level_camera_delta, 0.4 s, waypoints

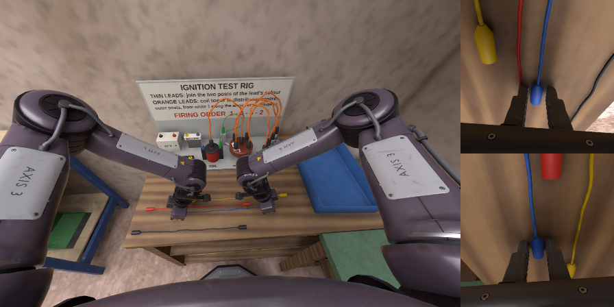R 171 630 267, 42 91 3, -7 0 100, 21. L -224 629 238, -42 90 -3, 8 1 -100, 21. Base. Head -3 48. Camera 645, 0 75 67, 100 0 0

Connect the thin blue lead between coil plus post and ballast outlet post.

R500502500500500500480 L500502500499500500479 B500500500
